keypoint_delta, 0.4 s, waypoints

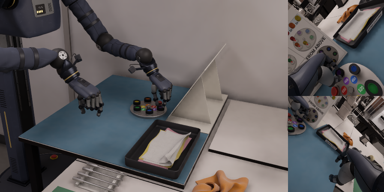R -184 547 1060, 0 100 0, 95 0 -31, 29, tips 15 17 125, 15 77 125, 6 44 74, -10 40 66, -21 39 59. L 85 623 1291, 3 100 4, -76 0 65, 10, tips 14 -27 125, 16 -62 126, 6 -44 73, -10 -41 64, -21 -39 58. Base. Camera 670, 1 41 91, 100 -2 0

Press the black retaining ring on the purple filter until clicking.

R499499500496501502505501499t500500500i500500500m500500500r500500500l500500500 L499498501486500511515500486t500511499i499484499m500500501r500500501l500500501 B500500500
